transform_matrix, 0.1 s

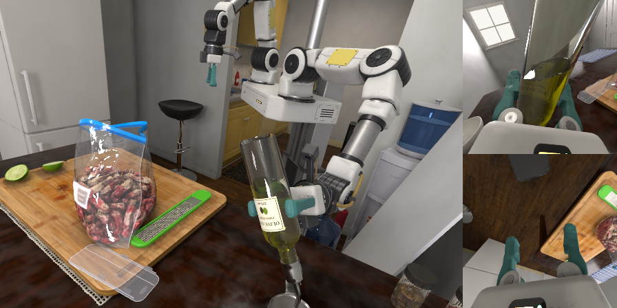R 337 47 327, 0 0 -100, 0 100 0, 72. L 327 659 220, 90 41 15, 43 -74 -53, 60. Camera 483 935 432, -26 -88 -39, -97 23 12
right matrix: -1.000 0.000 -0.001 0.337 0.000 1.000 -0.003 0.047 0.001 -0.003 -1.000 0.327; gripper: 0.072
left matrix: 0.110 0.425 0.898 0.327 -0.537 -0.735 0.414 0.659 0.836 -0.528 0.148 0.220; gripper: 0.060

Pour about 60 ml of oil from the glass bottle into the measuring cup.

right matrix: -1.000 0.000 0.000 0.337 0.000 1.000 -0.002 0.047 0.000 -0.002 -1.000 0.327
left matrix: 0.110 0.425 0.898 0.326 -0.537 -0.735 0.414 0.658 0.836 -0.528 0.148 0.221; gripper: 0.051
